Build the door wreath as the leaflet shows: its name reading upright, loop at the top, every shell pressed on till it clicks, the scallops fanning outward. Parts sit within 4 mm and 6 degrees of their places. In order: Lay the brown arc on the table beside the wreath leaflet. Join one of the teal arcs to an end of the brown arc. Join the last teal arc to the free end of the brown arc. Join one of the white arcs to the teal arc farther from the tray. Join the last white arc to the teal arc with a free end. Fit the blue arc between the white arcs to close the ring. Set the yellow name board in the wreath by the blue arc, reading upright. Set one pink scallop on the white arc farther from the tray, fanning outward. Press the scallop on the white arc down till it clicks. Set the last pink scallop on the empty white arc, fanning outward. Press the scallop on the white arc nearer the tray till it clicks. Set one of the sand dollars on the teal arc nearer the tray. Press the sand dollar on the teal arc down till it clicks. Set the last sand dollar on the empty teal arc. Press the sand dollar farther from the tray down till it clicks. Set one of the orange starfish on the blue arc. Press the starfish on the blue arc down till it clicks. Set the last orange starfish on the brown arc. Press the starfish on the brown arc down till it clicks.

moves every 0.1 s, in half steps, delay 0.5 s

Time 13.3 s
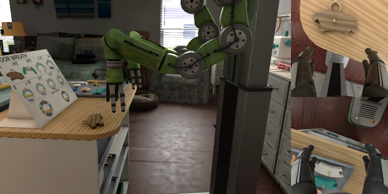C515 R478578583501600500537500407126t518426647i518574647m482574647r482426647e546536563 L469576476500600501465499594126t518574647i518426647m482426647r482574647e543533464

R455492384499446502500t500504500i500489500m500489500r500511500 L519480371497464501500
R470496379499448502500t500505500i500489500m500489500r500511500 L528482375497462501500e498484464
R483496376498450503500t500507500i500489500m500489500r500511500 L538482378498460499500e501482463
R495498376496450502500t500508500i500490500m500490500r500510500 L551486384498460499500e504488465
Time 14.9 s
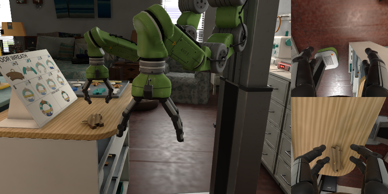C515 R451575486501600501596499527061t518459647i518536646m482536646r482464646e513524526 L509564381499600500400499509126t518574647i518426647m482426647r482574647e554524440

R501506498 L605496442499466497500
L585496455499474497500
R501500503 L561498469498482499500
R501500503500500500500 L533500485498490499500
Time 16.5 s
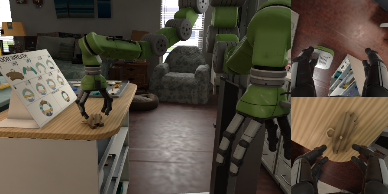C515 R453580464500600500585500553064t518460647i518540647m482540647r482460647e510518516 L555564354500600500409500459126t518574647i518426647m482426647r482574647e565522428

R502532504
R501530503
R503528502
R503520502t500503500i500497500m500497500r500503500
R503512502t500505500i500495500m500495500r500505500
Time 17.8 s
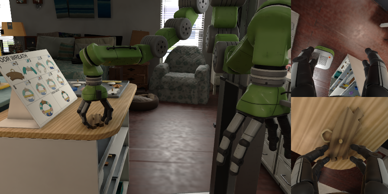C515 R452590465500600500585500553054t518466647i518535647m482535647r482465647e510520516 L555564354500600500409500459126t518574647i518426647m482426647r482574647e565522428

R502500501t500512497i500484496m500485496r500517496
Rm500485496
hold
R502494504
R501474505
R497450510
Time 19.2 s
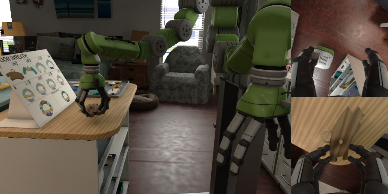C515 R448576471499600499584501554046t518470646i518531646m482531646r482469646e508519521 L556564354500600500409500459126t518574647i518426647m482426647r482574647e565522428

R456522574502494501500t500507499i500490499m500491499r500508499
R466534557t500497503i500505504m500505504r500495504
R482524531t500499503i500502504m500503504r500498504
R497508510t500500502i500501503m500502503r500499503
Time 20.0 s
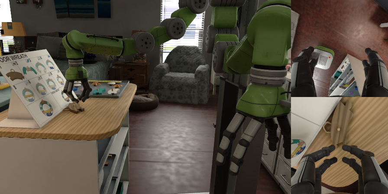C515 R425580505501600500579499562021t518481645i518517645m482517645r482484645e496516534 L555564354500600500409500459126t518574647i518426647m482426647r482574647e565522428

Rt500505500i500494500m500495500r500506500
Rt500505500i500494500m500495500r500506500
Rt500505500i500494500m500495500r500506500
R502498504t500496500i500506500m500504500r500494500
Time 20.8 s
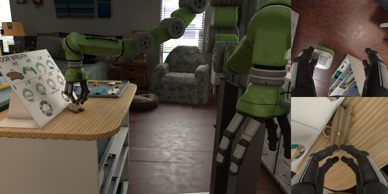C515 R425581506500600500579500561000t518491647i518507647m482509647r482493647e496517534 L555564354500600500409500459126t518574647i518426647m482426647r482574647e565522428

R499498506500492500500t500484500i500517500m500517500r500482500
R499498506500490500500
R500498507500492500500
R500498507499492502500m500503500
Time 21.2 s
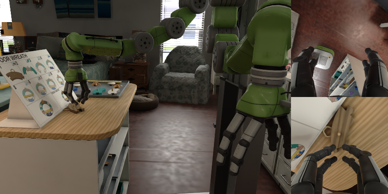C515 R424580506500600500577499564025t518479647i518520647m482520647r482480647e496516535 L555564354500600500409500459126t518574647i518426647m482426647r482574647e565522428

R498498508499492502500
R499498506500492500500
hold
R502500504
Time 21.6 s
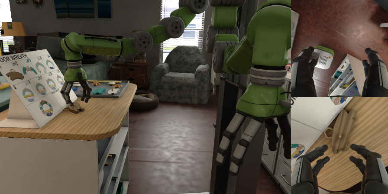C515 R423581507501600501572499569062t518461647i518538647m482538647r482461647e495516535 L555564354500600500409500459126t518574647i518426647m482426647r482574647e565522428

hold
hold
hold
R503516502
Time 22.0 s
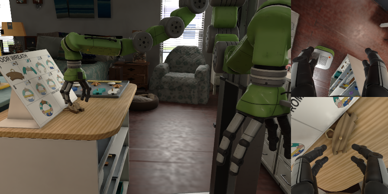C515 R423580508500600501568499573063t518460647i518539647m482540647r482460647e495516535 L555564354500600500409500459126t518574647i518426647m482426647r482574647e565522428

R503536502
R503540502500502500500
R502532501t500503500i500497500m500497500r500503500
R502518501t500505500i500495500m500495500r500505500
R503508502t500505500
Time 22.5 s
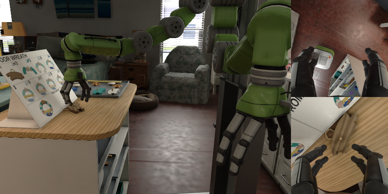C515 R423581508500600501568499573064t518460647i518539647m482540647r482460647e495516535 L555564354500600500409500459126t518574647i518426647m482426647r482574647e565522428

Rt500505500i500495500m500495500r500505500
R502500504t500505500i500494500m500495500r500505500
R501500503t500505500m500495500r500506500
Rt500506500i500494500m500495500r500506500
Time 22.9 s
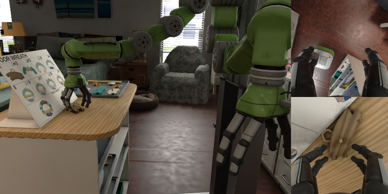C515 R423589508501600501569499572062t518461647i518539647m482539647r482461647e494516535 L555564354500600500409500459126t518574647i518426647m482426647r482574647e565522428

R502500501t500501500i500499500m500499500r500501500
Rt500504499i500492498m500493499r500506499
Rt500508498i500485496m500487497r500512497
Rt500512497i500481495m500483496r500517496
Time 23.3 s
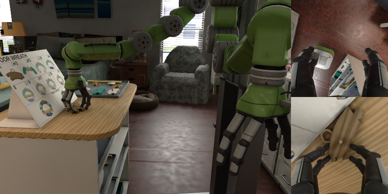C515 R423590508500600501569499573050t518467647i518533647m482533647r482466647e494516535 L555564354500600500409500459126t518574647i518426647m482426647r482574647e565522428

R503498502r500516496
R503490499500504500500i500483496
R504484498500508500500
R504486498499512502500
R505496499500512500500
R507498497500510500500
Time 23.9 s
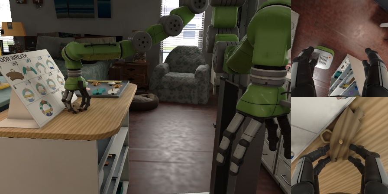C515 R423590508500600501569499572046t518470647i518531647m482531647r482469647e494516535 L555564354500600500409500459126t518574647i518426647m482426647r482574647e565522428

R505498496500510500500
R505508499500508500500
R503512499500506500500
R503510502
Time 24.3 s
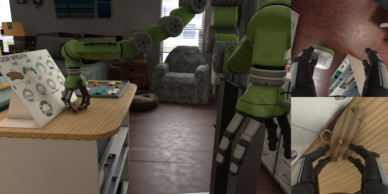C515 R423588508500600500574500568046t518470647i518531647m482531647r482469647e495516535 L555564354500600500409500459126t518574647i518426647m482426647r482574647e565522428

hold
hold
Rt500508498i500487497m500488497r500512497
Rt500503499i500496499m500496499r500504499
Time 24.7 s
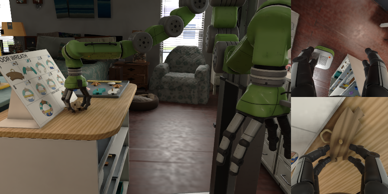C515 R424589507500600501578499563046t518470647i518531647m482531647r482469647e495516534 L555564354500600500409500459126t518574647i518426647m482426647r482574647e565522428

Rt500499500i500501500m500501500r500499500
Rt500499500i500501500r500499500
Rt500498500i500502500m500502500r500498500
Rt500498500i500502500m500502500r500498500
Rt500494500i500506500m500506500r500495500
Rt500493500i500506500m500506500r500493500
Rt500495500r500492500
Rm500503500r500493500
R503494502
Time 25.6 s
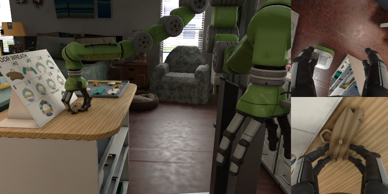C515 R424590507500600501578499562051t518467647i518533647m482533647r482467647e495516534 L555564354500600500409500459126t518574647i518426647m482426647r482574647e565522428

R502474504r500499500
R503450511500502500500t500501500i500499500m500499500r500503500
R505432531500508500500t500503500i500495500m500495500r500504500
R508432556498514499500t500507499i500490499m500490499r500510499
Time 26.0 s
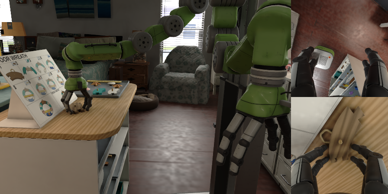C515 R424590507500600501578499562062t518461647i518539647m482539647r482460647e495516534 L555564354500600500409500459126t518574647i518426647m482426647r482574647e565522428

R510450585498520499500t500501500i500499500m500499500r500501500
R512476608501526498500t500498500i500503500m500503500r500501500
R513492618501530498500r500497500
R513498622501532498500t500498500r500499500
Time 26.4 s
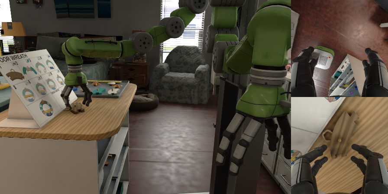C515 R424581509500600501580500560061t518462647i518538647m482538647r482460647e496517536 L555564354500600500409500459126t518574647i518426647m482426647r482574647e565522428

R513500622501530498500
R514500620501530498500
R514498620500530500500
R514498620500530500500
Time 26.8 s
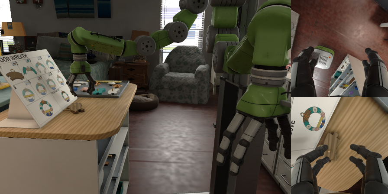C515 R426574530500600500589500545059t518462647i518537647m482537646r482463646e501522547 L555564354500600500409500459126t518574647i518426647m482426647r482574647e565522428

R514500620501530498500
R513502618501530498500e502506548 Le500498500
R512504608502528501500
R511510595502524501500
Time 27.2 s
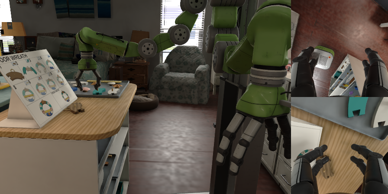C515 R428574555500600499597500523060t518462647i518538647m482538646r482462646e504525558 L555564354500600500409500459126t518574647i518426647m482426647r482574647e565522428

R509518571500516500500
R507524544500510500500
R504518521502506501500
hold
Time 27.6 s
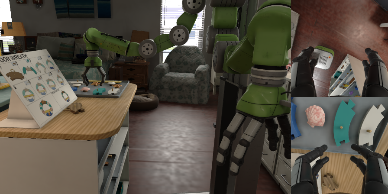C515 R430575580500600499600500501060t518462647i518538647m482538646r482462646e505526568 L555564354500600500409500459126t518574647i518426647m482426647r482574647e565522428

R502500501
hold
hold
hold
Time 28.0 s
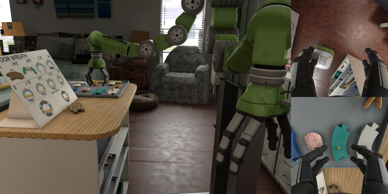C515 R431579591500600499600500492060t518462647i518538647m482538646r482462646e505527573 L555564354500600500409500459126t518574647i518426647m482426647r482574647e565522428

hold
hold
hold
R501500498
hold
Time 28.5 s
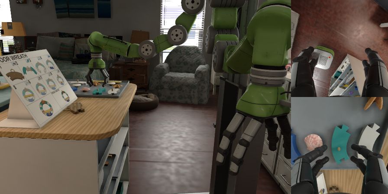C515 R431580591500600500600500492060t518462647i518538647m482538646r482462646e505527573 L555564354500600500409500459126t518574647i518426647m482426647r482574647e565522428

R502498501
hold
R502502501
R502518501
R502534501
R503540502
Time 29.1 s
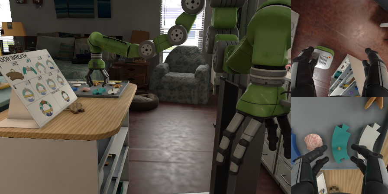C515 R431580591500600500600500492060t518462647i518538647m482538646r482462646e505527573 L555564354500600500409500459126t518574647i518426647m482426647r482574647e565522428

R503536502t500503500i500497500m500497500r500503500
R503522499t500505500i500495500m500495500r500505500
R502508501t500505500
R502502501500500500500t500505500i500495500m500495500r500505500
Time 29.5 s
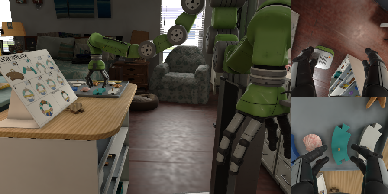C515 R431583591500600500600500492060t518462647i518538647m482538646r482462646e506528573 L555564354500600500409500459126t518574647i518426647m482426647r482574647e565522428

Rt500505500i500495500m500495500r500505500
Rt500505500i500495500m500495500r500505500
Rt500501500i500499500m500499500r500501500
Rt500504499i500493499m500494499r500506499
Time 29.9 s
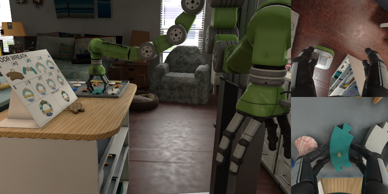C515 R431589591500600500600500492053t518466647i518534647m482534646r482466646e506529573 L555564354500600500409500459126t518574647i518426647m482426647r482574647e565522428

Rt500508498i500487497m500487497r500512497
R503496499t500511497i500483496m500483496r500516496
R504472498500498500500
R504446489500496500500
R508434463500484500500
R511436434500472500500
R516458407500458500500
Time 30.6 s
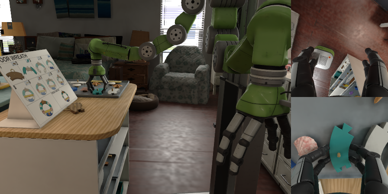C515 R431589591500600500600500492046t518470647i518531647m482532646r482469646e506529573 L555564354500600500409500459126t518574647i518426647m482426647r482574647e565522428

R518482387499450497500
R520498377499448497500
R519500374498446499500
R520500377498446499500
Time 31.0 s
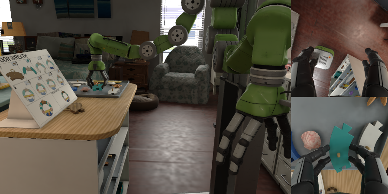C515 R432578585500600500600500500045t518470646i518531646m482531646r482469646e507528569 L555564354500600500409500459126t518574647i518426647m482426647r482574647e565522428

R519500379498446499500
R519498379498446499500
R520498377498448499500
R521500380498448499500
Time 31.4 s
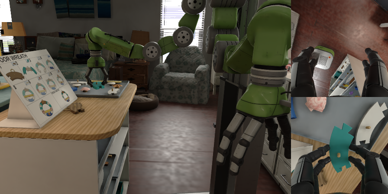C515 R436574561500600501593500536045t518470646i518531646m482531646r482469646e511530559 L555564354500600500409500459126t518574647i518426647m482426647r482574647e564522428

R520500381498448499500
R520498381497448501500
R518500387497450501500
R514506418499464502500
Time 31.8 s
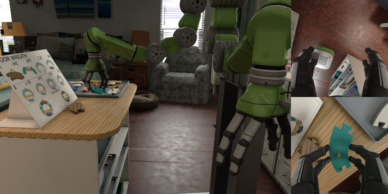C515 R440574534500600501572499569045t518470646i518531646m482531646r482469646e513530548 L555564354500600500409500459126t518574647i518426647m482426647r482574647e564522428

R511508451500478500500
R509512466498484499500
R506512471497486501500
R505508480497490501500
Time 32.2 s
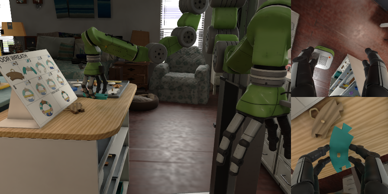C515 R444575508500600501540499592045t518470646i518531646m482531646r482469646e512529537 L555564354500600500409500459126t518574647i518426647m482426647r482574647e565522428

R502500492
R503498499
hold
hold
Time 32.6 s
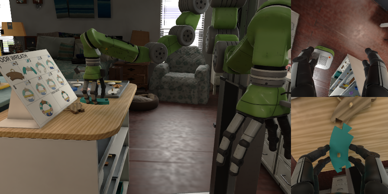C515 R446577496501600501523499597045t518470646i518531646m482531646r482469646e512531532 L555564354500600500409500459126t518574647i518426647m482426647r482574647e565522428

hold
hold
R501498503
hold
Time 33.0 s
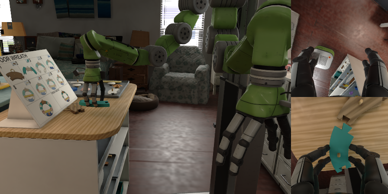C515 R446578494501600500520500598045t518470646i518531646m482531646r482469646e511532532 L555564354500600500409500459126t518574647i518426647m482426647r482574647e565522428

hold
R502498504e499504497
Re501504498
R504498500 B501499500
R505496499 B502498500
R508498498 B503498500
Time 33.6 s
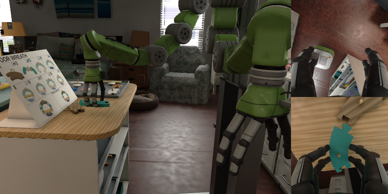C515 R446578494501600500520500598045t518470646i518531646m482531646r482469646e511532532 L555564354500600500409500459126t518574647i518426647m482426647r482574647e565522428

R508498498 B504497500
R510498495 B504496500
R513500494 B505496500
R515500495 B506495500
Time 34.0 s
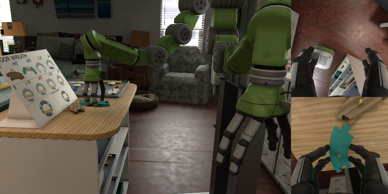C515 R446578494500600500520500598045t518470646i518531646m482531646r482469646e511532532 L555564354500600500409500459126t518574647i518426647m482426647r482574647e564522428

R516498493 B507494500
R517498491 B507494500
R520498491 B508494500
R522498487 B509493500
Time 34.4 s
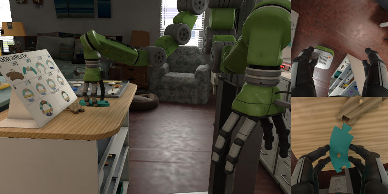C515 R446578494500600500520500598045t518470646i518531646m482531646r482469646e511533533 L553564356500600500409500459126t518574647i518426647m482426647r482574647e562522430

R522498487 B509492500
R523500488 B510491500
R524498487 B511491500
R524498487 B511491500
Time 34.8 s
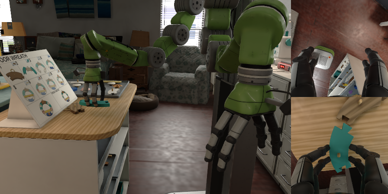C515 R446578494500600500520500598045t518470646i518531646m482531646r482469646e509534535 L550564358500600500409500459126t518574647i518426647m482426647r482574647e559522432

R524498487 B511491500
R528500484 B512490500
R529498482 B512490500
R528498484e513504494 B512490500
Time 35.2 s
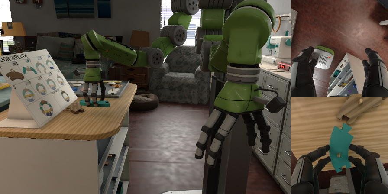C515 R447578494500600500520500598045t518470646i518531646m482531646r482469646e507535537 L545564361500600500409500459126t518574647i518426647m482426647r482574647e554522435

R528500484 B513489499
R529498482e513504494 B513489499
R529498482 B513489500
R529498482 B513489500
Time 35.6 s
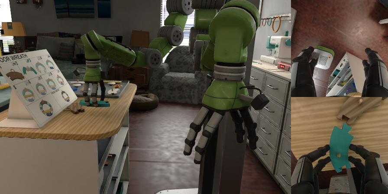C515 R447578494500600500520500598045t518470646i518531646m482531646r482469646e505536540 L540564365500600500409500459126t518574647i518426647m482426647r482574647e549522439

R532498482 B514489500
R531498484 B514489500
R529498482 B513489500
R529500482 B513489500
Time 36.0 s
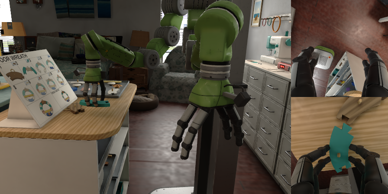C515 R446578494500600500520500598045t518470646i518531646m482531646r482469646e502537543 L533564369500600500409500459126t518574647i518426647m482426647r482574647e543522443

R531500484 B513489500
R529498482 B513489500
R527498481 B512489500
R526498483 B512490500
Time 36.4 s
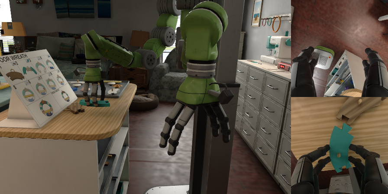C515 R446578494500600500520500598045t518470646i518531646m482531646r482469646e499538546 L527564373500600500409500459126t518574647i518426647m482426647r482574647e537522447

R527498486 B512490500
R527498486 B512491500
R525498485 B511491500
R523498486 B510491500
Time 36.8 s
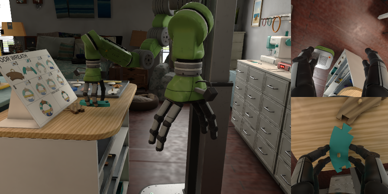C515 R446578494500600500520500598045t518470646i518531646m482531646r482469646e496538549 L521564378500600500409500459126t518574647i518426647m482426647r482574647e531522451

R522498487 B510492500
R522498490 B510492500
R521498489 B509493500
R518500490 B508493500
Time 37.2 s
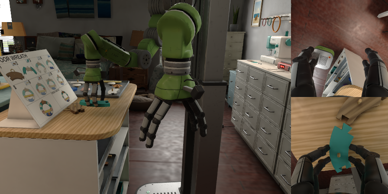C515 R446578494500600500520500598045t518470646i518531646m482531646r482469646e493538552 L516564381500600500409500459126t518574647i518426647m482426647r482574647e525522455

R517500491 B507494500
R516498493 B507494500
R516498493 B506495500
R515498495 B505496500
